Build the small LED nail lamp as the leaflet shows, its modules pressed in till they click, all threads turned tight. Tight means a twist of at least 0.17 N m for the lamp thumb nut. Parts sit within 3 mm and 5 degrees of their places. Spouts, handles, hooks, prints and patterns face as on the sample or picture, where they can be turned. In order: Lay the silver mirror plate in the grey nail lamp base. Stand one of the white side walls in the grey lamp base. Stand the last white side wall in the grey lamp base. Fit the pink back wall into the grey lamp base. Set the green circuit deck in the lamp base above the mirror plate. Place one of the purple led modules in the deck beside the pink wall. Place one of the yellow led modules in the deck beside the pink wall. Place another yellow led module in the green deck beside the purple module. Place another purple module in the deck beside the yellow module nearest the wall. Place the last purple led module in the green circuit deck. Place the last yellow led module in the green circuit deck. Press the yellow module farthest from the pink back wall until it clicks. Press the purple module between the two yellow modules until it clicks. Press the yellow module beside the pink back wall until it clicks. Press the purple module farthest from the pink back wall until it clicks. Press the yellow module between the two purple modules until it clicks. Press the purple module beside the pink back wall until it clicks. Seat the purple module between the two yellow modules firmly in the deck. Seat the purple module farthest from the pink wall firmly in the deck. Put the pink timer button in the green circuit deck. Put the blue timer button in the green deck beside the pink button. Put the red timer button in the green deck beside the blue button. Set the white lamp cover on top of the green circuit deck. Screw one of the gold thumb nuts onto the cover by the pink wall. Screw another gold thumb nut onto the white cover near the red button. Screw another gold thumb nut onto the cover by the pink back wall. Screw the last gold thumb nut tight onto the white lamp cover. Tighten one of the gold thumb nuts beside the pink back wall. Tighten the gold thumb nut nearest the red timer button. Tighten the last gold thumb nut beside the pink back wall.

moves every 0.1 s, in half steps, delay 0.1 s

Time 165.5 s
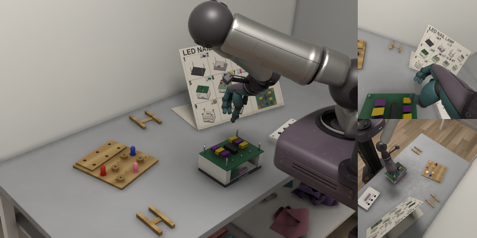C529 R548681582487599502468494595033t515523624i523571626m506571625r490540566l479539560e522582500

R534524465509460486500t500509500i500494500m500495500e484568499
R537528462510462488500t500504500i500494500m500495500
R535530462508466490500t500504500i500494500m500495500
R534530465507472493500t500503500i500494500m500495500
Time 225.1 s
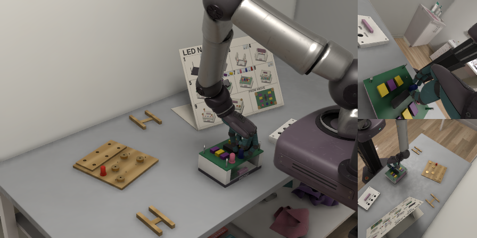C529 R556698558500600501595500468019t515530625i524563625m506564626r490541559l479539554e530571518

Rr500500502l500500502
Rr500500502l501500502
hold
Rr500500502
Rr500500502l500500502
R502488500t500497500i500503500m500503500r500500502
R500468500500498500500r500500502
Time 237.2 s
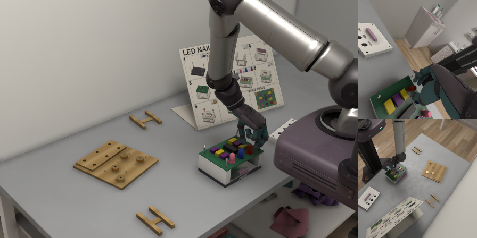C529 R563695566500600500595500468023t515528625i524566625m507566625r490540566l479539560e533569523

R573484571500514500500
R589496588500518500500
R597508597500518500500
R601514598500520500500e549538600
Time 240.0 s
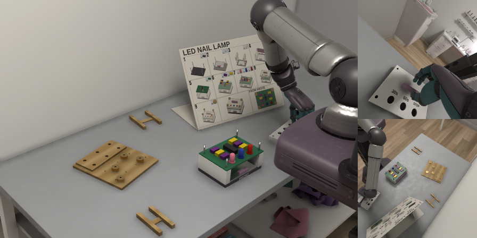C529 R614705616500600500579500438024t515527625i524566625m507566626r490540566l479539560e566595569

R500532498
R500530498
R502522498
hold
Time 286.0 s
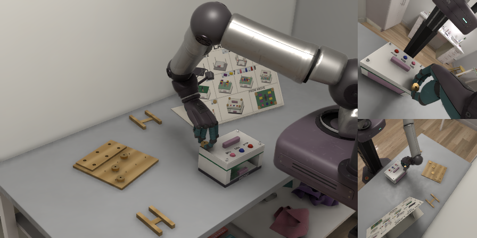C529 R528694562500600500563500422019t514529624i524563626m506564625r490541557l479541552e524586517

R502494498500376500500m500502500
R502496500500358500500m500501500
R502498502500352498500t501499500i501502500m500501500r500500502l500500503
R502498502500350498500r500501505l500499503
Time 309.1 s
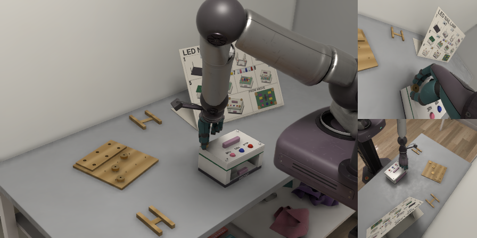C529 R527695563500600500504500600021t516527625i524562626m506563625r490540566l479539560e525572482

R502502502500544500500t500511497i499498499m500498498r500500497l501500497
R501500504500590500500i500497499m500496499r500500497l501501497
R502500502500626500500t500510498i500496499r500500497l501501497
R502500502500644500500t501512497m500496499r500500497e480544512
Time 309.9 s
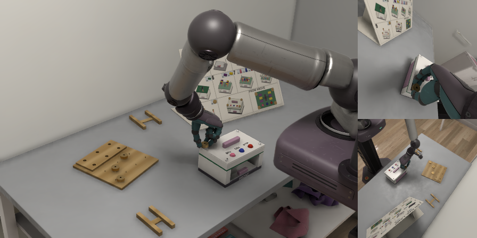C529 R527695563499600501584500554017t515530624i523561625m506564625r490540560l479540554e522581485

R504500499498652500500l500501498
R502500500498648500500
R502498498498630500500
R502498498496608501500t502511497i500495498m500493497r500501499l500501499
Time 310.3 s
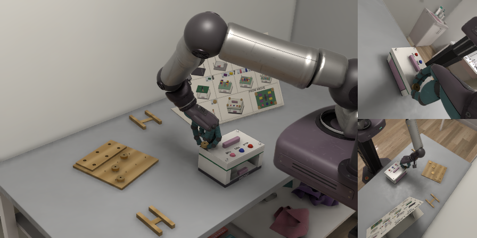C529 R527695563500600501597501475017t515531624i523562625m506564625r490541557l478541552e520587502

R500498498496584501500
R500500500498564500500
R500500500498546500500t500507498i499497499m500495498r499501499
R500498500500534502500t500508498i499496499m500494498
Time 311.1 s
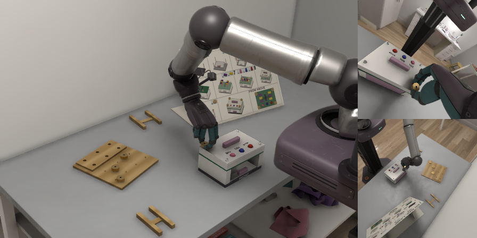C529 R527695563500600500560500420017t517531624i524563625m506564625r489543556l478542551e523588517

R500496498t499508498i499495499m500494498
R500492498500492500500t500503500i500498500m500498500
R499492496500454500500t500499500i500501500m500501500
R500494498500410500500t500497500i500503500m500503500
R500494498500374502500e482494402
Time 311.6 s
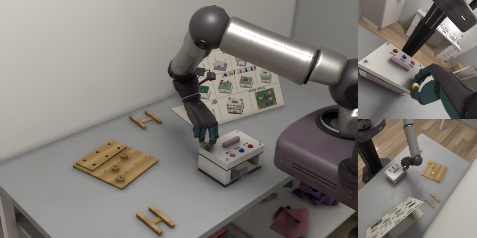C529 R527695562500600500564500423019t518530625i525563625m506565626r489543556l478542551e523588515

R502496498500356500500
R502496500500348500500
R502496502502346498500
R502496502502346498500
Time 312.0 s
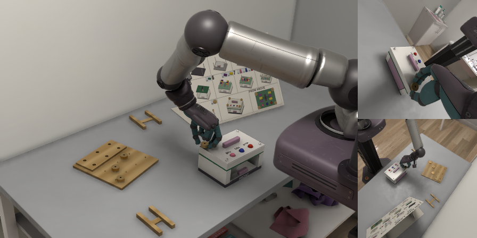C529 R527695562499600500599501484024t517528624i524566625m506567625r489543556l478542551e520586499

R502498500502354498500t498504500i499496500m500495500r501498510l501497509
R502502498502392498500
R504504497t498504500i500496500m500495500
Rt499503499i499500500m500499499l500500502
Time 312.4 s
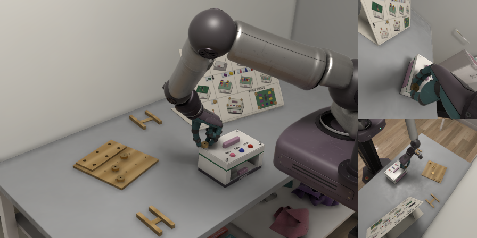C529 R527695562499600500582501557020t516529625i524564625m506565626r490540563l479539557e522580484

R502504500500498500500t499508497i499498499m500497498r500500498l500500498
R502502502500542500500t500514496i499496499m500495498
R502502502500590500500t500513496i500495498m500495498r500500497l501500497
R503502504500626500500m500494498r500500497l501501497
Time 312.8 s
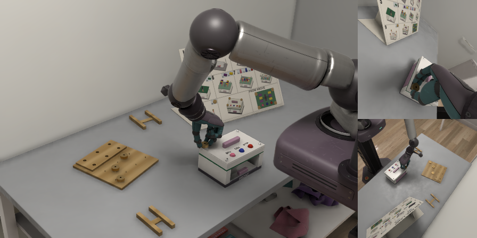C529 R527695562500600500579500562018t516531624i523563625m506565625r491541564l479539558e522580483

R504502501498642500500
R504500501498648500500i499496499r499500497l500500498
R504500499498648500500m499493498r499500497l500500498
R502500500498630500500
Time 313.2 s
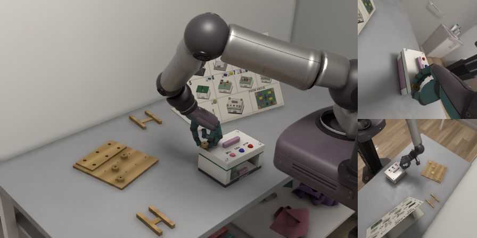C529 R527695563499600501600501505017t515532624i524562624m507565625r491541561l479540555e520586497

R502500498498608500500r500501497l500501498
R502500498498582500500
R502500498498562500500
R502500498498546500500r500501499l500501498
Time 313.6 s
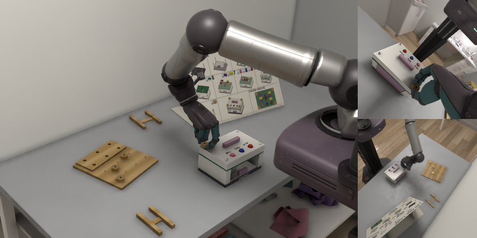C529 R527695563500600501577501436017t516532624i524563625m506565625r490541558l478541553e521588511

R502500498498534500500
R500500498498522502500
Rr500501499
hold
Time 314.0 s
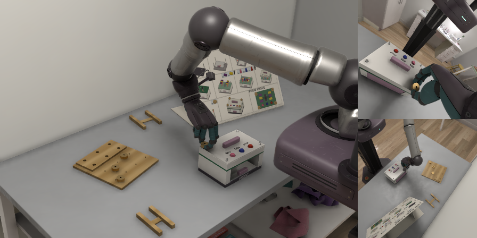C529 R527695563500600500561500421017t516532624i524563625m506565625r490542557l478542551e523588516

R500500498500502500500
hold
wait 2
R500496498t500506499i499497500m500497499
R497494496500492502500t500501500i500499500m500499500
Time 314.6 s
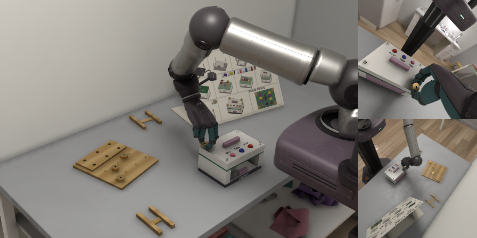C529 R527695563500600500559500419017t516532624i524563625m506565625r490543556l478542551e523588517

R499494496500454502500t500498500i500502500m500502500
R499494496500410502500t500497500i500503500m500503500
R499496496500374500500e482494400
R502496498500356500500m500501500
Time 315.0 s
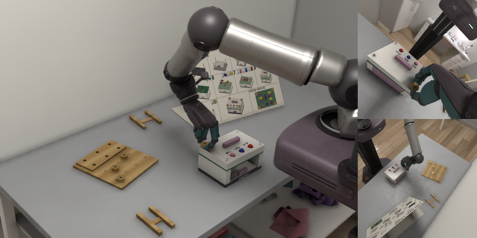C529 R527695562499600500574501432022t517529624i524566625m506567625r490543556l478542551e522588513

R504496499502350498500
R504496501502348498500
R504496501502348498500r500500501l500500501
R502498500502354498500t498504500i500494500m500495500r500498510l501497509
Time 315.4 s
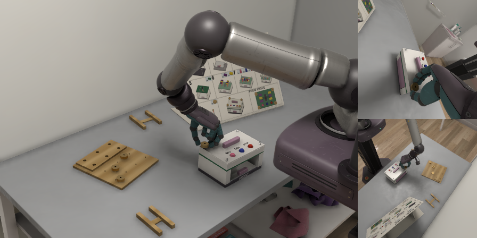C529 R527695562499600500599501515024t517528624i524567625m506568625r490543556l478542551e520584494

R502502498502392498500
R502504498m500495500
Ri499499499m500499499
R502504500500498500500t499508497i499497498m500498498r500500498l500501499
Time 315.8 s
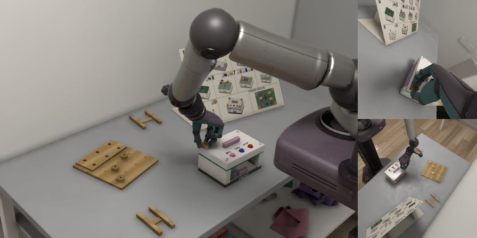C529 R527695562500600500576500565019t516529625i524563626m506564626r490541566l479539559e522580483

R502502500500542500500t500513496i499495498m500496498r500500497l501500497
R502502502500590500500i499494498m500495498
R503500504500626500500m500494498r500500497l501500497
R502500502498642500500r500500497
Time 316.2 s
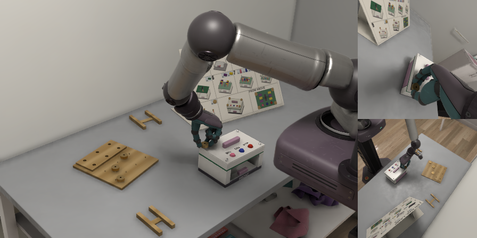C529 R527695562500600501590500543017t515531624i524562625m506565625r490540563l479539557e522582485

R504500499498648500500t502511497l500500497
R504500499498646500500r500500497l500500498
R502500500498630500500
R502500500498608500500r500501497l500501498
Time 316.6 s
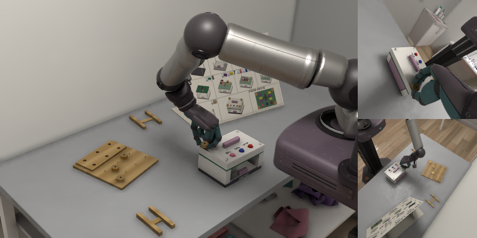C529 R527695563500600501597500474017t514531624i524562625m506565625r490540560l479539554e520588501

R502500498498582500500
R502500498498562502500t505511497
R502500498498546502500r499501498l500501499
R502498498498534502500
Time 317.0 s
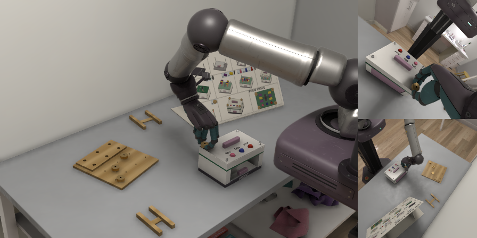C529 R527695563500600500568500427017t514531624i524563625m506564625r490541557l479540552e522589513

hold
R500500500500510500500
R502500500500504500500r500501499l500501499
hold
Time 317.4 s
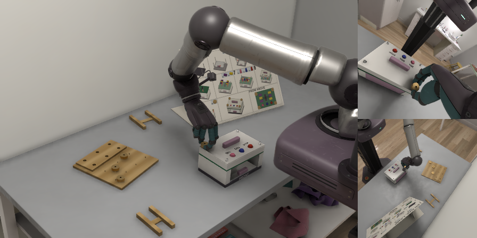C529 R527695562500600500560500420017t515531624i524563625m506564625r490542556l478541551e523588516

hold
R502496500t502506498i499497499m500497499
R502492500t500501500i500500501m500499500r500499500l500499501
R502490500t500498500i500502500m500502500
R502490500t500497500i500503500m500503500
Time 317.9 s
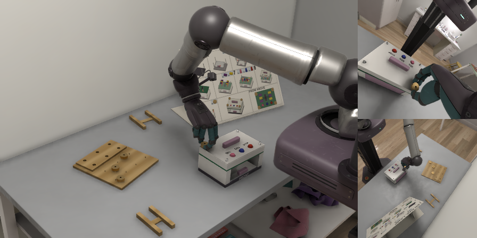C529 R527695562500600500559500419018t515531624i524564625m506564625r490542555l478542551e523588517

Ri500502499
Rm500501500
Rt500499500r500500503l501500502
Rt500498500i500501500m500501500r500499503l501498503
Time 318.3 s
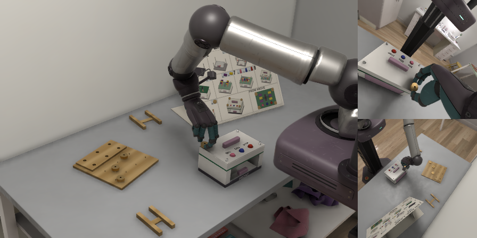C529 R527694562500600500559500419024t515528624i524566625m506567625r490542556l478541551e523587516

Rr500499507l501499505
Rl500499503
R502486500t500499501l500500502
R502466500r500500502l500500502
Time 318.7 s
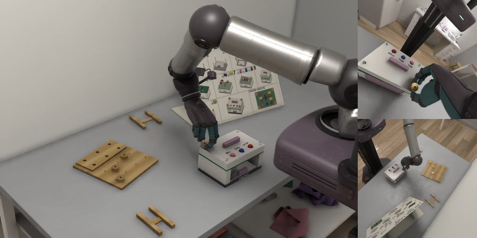C529 R527694562500600500559500419026t515526624i524567625m506568625r490540563l478539556e523587516

R502450500r500500502e504474487
R504446499r500500502
R502456500r500500502l501500502
hold
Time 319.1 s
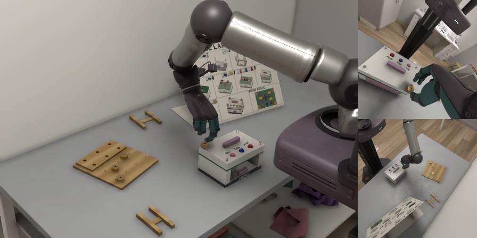C529 R527687562500600500559500419027t515526625i524567625m506568625r490540565l478539558e524583514

Ri499501501
R504496501
hold
hold
hold
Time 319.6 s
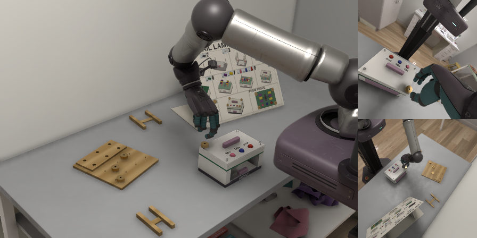C529 R527685562500600500559500419027t515526625i523568626m506568625r490540566l479539559e524582514

hold
R502498500500498502500
R498500500499494504500
R494500501498486509500
R490502502497478515500
R486504503498468519500
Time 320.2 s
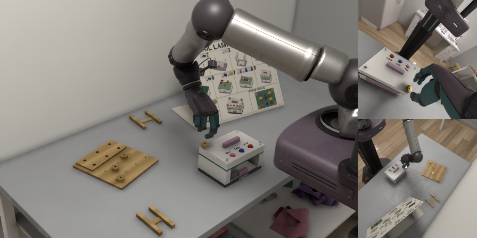C529 R527685562498600499562501421027t515526625i523568626m506568625r490540566l479539559e524581514

R482504502497458525500e511476502
R474502501496448529500e513470504
R468500502495440534500e517464505
R461500500493430536500e517462503
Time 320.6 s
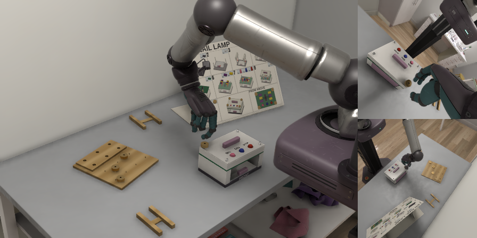C529 R523685563486599496576508436027t515526625i523568626m506568625r490540566l479539559e525578514

R454498497494422540500e521458502
R447494492494412542500e522454500
R443490489497404544500e526452499
R438484486499396545500e528448498
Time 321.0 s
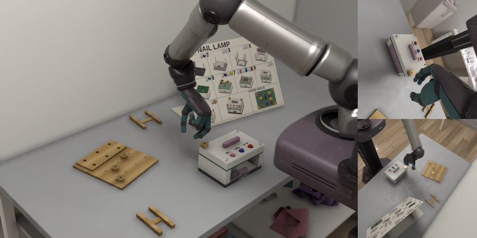C529 R515685562470594483592525471027t515526625i523568626m506568625r490540566l479539559e529571514

R435478481501388545500e530448498
R430470475503382544500
R427464472507378544500
R426458468510374541500
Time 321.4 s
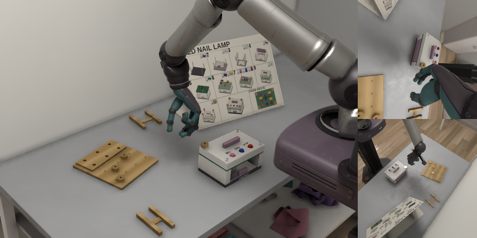C529 R504682558464585462584547526027t515526625i523568626m506568625r490540566l479539559e533563514

R426454466514372540500
R427448462520370537500
R427444462526372536500
R429438459529376533500
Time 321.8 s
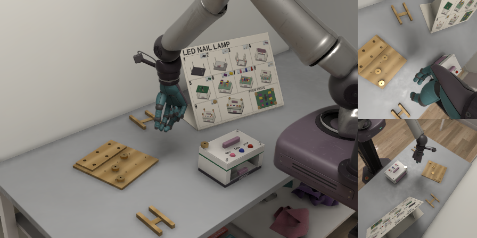C529 R492675553479582446535558574027t515526625i523568626m506568625r490540566l479539559e539555513

R432436459533380530500
R435434460537386529500
R439434461540392527500
R441432463542400526500
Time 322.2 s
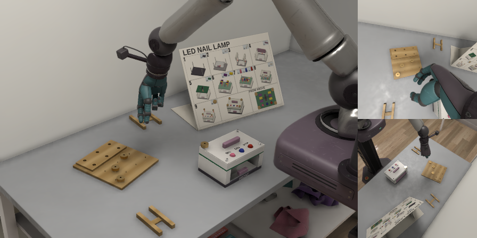C529 R481666547499589453470544585027t515526625i523568626m506568625r490540566l479539559e546547512

R446434464542410524500
R452436467539420521500e531474492
R459442469537430519500e527478491
R464446473534440516500
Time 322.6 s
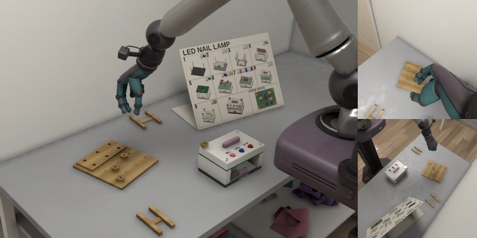C529 R472656542506597477425520564027t515526625i523568626m506568625r490540566l479539559e552542511

R473456477529452514500
R478462482523462512500
R485474487516474509500
R492482491509484506500
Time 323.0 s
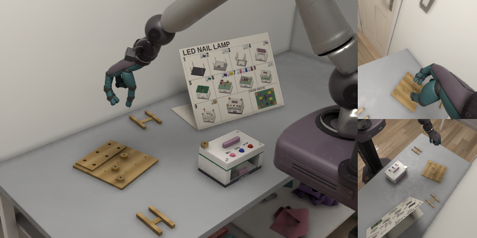C529 R467649539502600495409504540027t515526625i523568626m506568625r490540566l479539559e556539509

hold
hold
hold
R502522502500488500500t500499500m500501501
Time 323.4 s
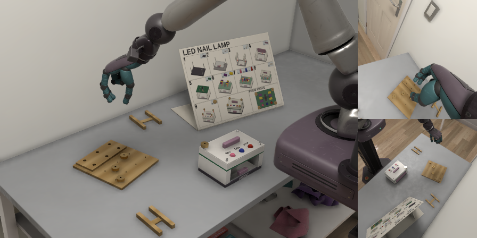C529 R465647538500600500406500534027t515526625i523568626m506568625r490540566l479539559e557538510

R503550504500474498500
R502586508500456498500m500501500
R502608510500444500500
R502624512498434502500
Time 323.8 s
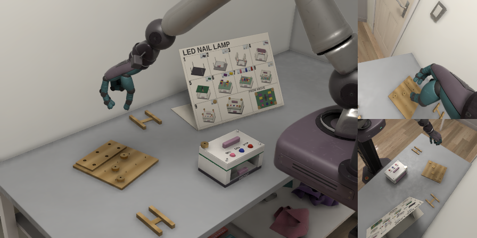C529 R465651538501600500403501526029t515525625i523568626m506569626r490540566l479539559e556542519

R502632510498430502500
R500634512497428505500
R500638512499428504500
R500640512498428502500
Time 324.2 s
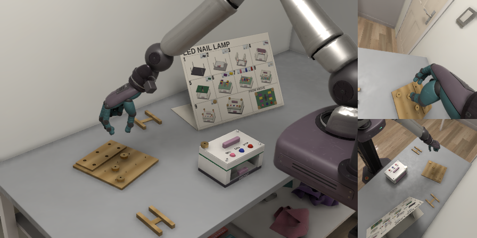C529 R465672540502600500400502490029t515525625i523568626m506569625r490540566l479539559e556562547

R500640512498430502500
R502630510498438502500
R504616509498448502500
R503590505498462500500
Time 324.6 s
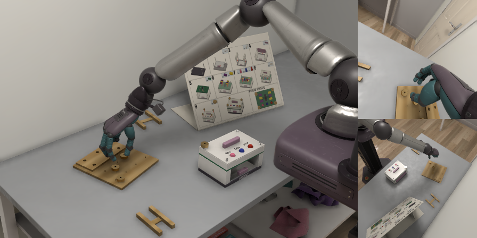C529 R464697542501600500414501449029t515525625i523568626m506569625r490540566l479539559e557592564

R503566504500474500500
R502540500
hold
hold
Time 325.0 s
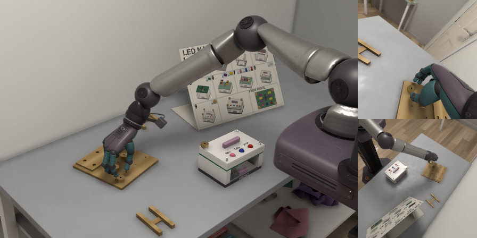C529 R465709543501600499424500435029t515525625i523568626m506569625r490540566l479539559e556608565

R502500500500498500500
hold
hold
hold
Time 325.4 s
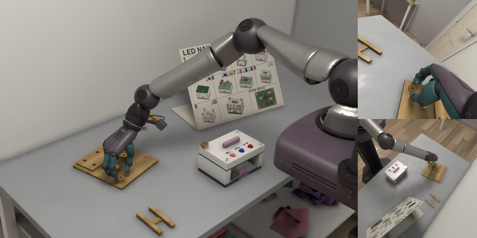C529 R465710542501600500425500434029t515525625i523568626m506569625r490540566l479539559e556609565

R502506500
R502516500
R502526500
R502528502
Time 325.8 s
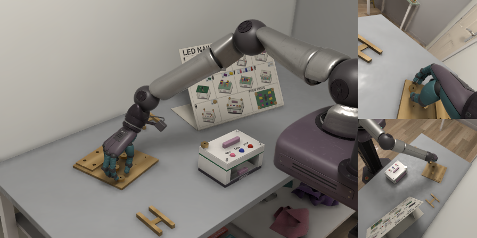C529 R465711542501600500425500433029t515525625i523568626m506569625r490540566l479539559e556610565

hold
hold
R502502500500500502500
Rt500507499i500494499m500495500
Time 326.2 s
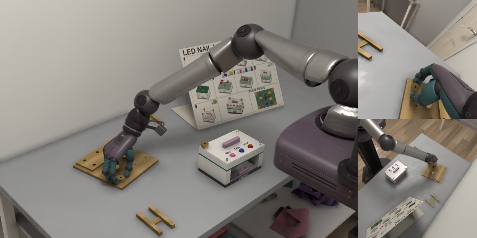C529 R465715543501600500425501433029t515525625i523568626m506569625r490540566l479539559e555613565

hold
Rt500506500i500494500m500495500
R504498499t500499500i500501500m500495500
Ri500501500m500495500
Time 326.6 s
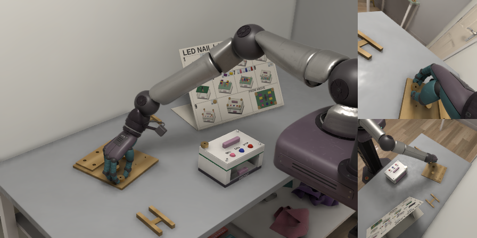C529 R464715543500600500425500433020t514529625i524564626m506564625r490540566l479539559e555613565

Rt501503499i500497499m500499499
Rt501509498i500495499m500499499r500500499l500500499
Rt501510498r500500497l500500497
R502498500t501507498
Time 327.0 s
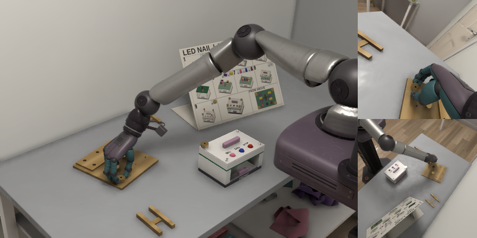C529 R465715542500600500425500433020t515529624i524563625m506563625r490540566l479539559e555613565

Rt501507498i499495499m500498499r500500497
Rt501508498m500497499r500500497l501501498
Rl501501498
Rr500500497l501501498
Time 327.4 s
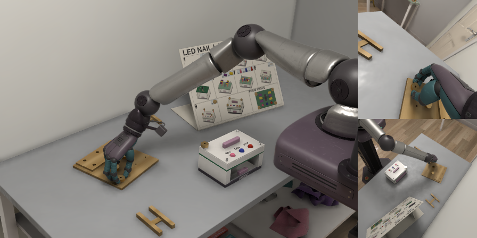C529 R465715542500600500425500433018t515530624i524564626m506563625r490540562l479540555e555613565

Ri499494498r500500497l500500498
Rt501509498l500500498
R504486499r500501497l500500498
R506466501m500497499l500501498
R522444506500502500500
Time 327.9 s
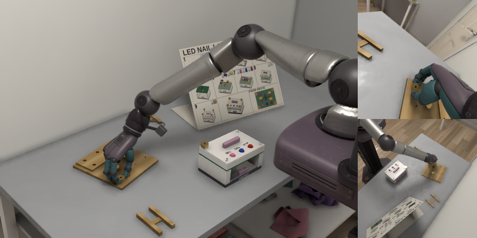C529 R465715542500600500426500433018t514530624i524563625m506563625r490540558l479540553e555613565

R545428511t502510498r499501499
R575422518500504500500m500496499l500501499
R599418525500506500500m500496498r500501499
R616422530500508500500i499493498r500502499
